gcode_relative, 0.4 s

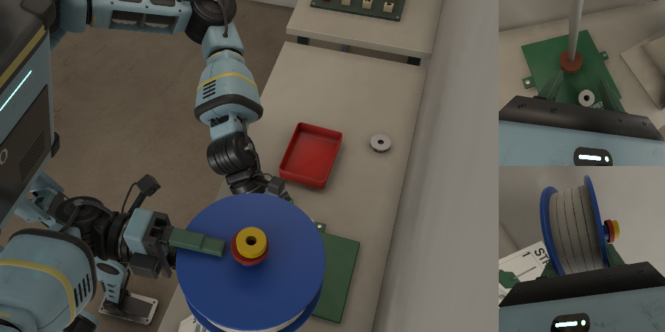R 536 -104 346, 100 6 0, 0 -1 100, 62. L 568 80 67, 58 -40 -71, -56 -83 1, 66. Base. Camera 717 -392 1020, -23 54 -81, 95 32 -5

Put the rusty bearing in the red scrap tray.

T1 G91 G1 X0.0 Y0.0 Z0.0 A0.0 B0.0 C0.0 S21.8
T2 G91 G1 X39.8 Y0.7 Z-6.7
